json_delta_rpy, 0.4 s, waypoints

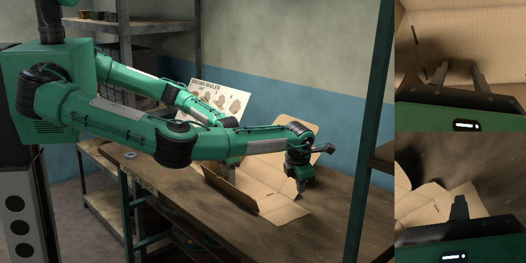R 821 -229 89, 21 26 -94, 14 -96 -23, 0. L 626 -11 15, 5 1 -100, 26 -97 0, 52. Base. Camera 431 -1245 669, 6 94 -35, 100 -7 -1

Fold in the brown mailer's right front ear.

{"right": {"position": {"x": 0.1, "y": 0.3, "z": 0.0}}, "left": {"position": {"x": -9.9, "y": -20.6, "z": 13.6}, "rotation": {"roll": 0.0, "pitch": 0.1, "yaw": 5.9}, "grip": 0.72}}
